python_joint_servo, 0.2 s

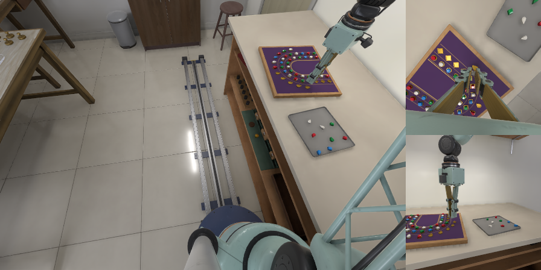R joints -6 39 96 0 46 -62, 829 82 76, -2 0 -100, -92 38 2, 11. Torso joints 34. Base. Camera 36 242 625, 41 23 -88, 50 -87 0
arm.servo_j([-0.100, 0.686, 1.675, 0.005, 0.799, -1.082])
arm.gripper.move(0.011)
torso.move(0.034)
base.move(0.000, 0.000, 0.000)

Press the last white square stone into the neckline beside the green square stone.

arm.servo_j([-0.092, 0.716, 1.625, 0.002, 0.800, -1.210])
arm.gripper.move(0.000)
